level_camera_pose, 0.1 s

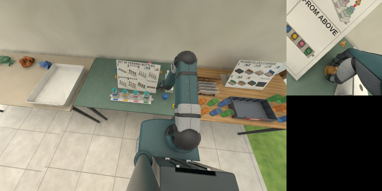R 200 884 566, 0 100 1, 6 -1 100, 28, tips 15 24 125, 24 66 126, 6 68 125. Base. Camera 904, 0 88 47, 100 0 0
R550721391500600501506499600028t500500500i500500500m500500500 B500500500

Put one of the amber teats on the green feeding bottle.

R550721391500600500506500600012t501513497i499493498m500494498
